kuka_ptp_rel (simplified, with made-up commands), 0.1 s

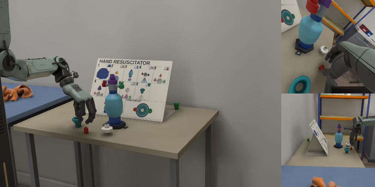R joints -1 -12 96 -36 -92 103, 365 -117 829, 0 0 -100, -18 -98 0, 33, tips 19 30 148, 31 82 150, 8 82 150, -13 48 80. Torso joints 822. Base. Camera -890 -992 1328, 87 42 -25, 42 -91 -4

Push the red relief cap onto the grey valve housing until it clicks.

PTP_REL {A1 0.03, A2 0.02, A3 -0.23, A4 0.00, A5 0.19, A6 0.10}
GRIP(32.8)
